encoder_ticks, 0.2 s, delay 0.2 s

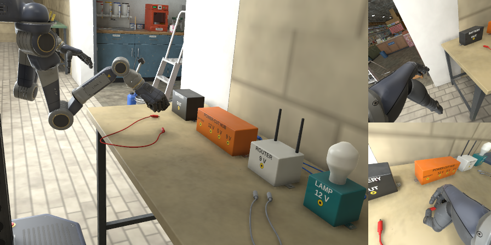R joints -29 20 38 113 -16 -83 41, 520 -241 84, 34 30 -89, 66 -75 0, 6, tips 17 32 107, 18 62 108, 7 44 74, -10 40 66, -21 39 60. L joints 107 17 -41 132 69 -108 -10, 309 329 151, 22 -32 -92, -97 -9 -21, 96, tips 15 12 123, 21 -106 124, 4 -106 125, -13 -107 122, -28 -104 102. Torso joints 590. Base. Camera 0 -1512 499, 43 85 -32, 90 -43 7
1724,2275,2476,3332,1871,1099,2511,6,17,32,107,18,62,108,7,44,74,-10,40,66,-21,39,60,3265,2245,1583,3553,2835,821,1937,96,15,12,123,21,-106,124,4,-106,125,-13,-107,122,-28,-104,102,590,0,0,2048

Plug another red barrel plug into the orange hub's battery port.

1930,2342,2543,3233,2164,1042,2070,6,17,32,107,18,62,108,7,44,74,-10,41,65,-21,39,59,3265,2244,1582,3553,2834,821,1937,96,15,12,123,21,-106,124,4,-106,125,-13,-107,122,-28,-104,102,590,0,0,2048
